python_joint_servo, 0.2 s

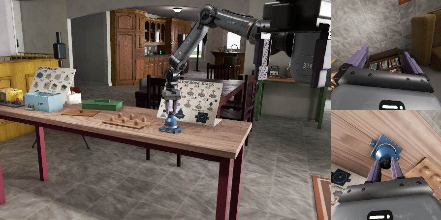R joints -17 114 -63 84 -9 30 -156, 153 -764 110, 0 0 -100, 95 -31 0, 30. L joints 125 0 -138 50 -81 56 128, 623 150 436, 0 0 -100, 0 100 0, 94. Torso joints 666. Base. Camera 1077 401 487, -59 -77 -24, -80 60 2
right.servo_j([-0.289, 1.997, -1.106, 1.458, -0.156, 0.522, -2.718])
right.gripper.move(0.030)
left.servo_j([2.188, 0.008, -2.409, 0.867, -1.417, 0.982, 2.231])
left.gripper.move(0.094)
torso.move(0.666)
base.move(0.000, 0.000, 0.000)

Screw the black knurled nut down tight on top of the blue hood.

right.servo_j([-0.236, 1.983, -1.119, 1.455, -0.205, 0.517, -2.550])
right.gripper.move(0.022)
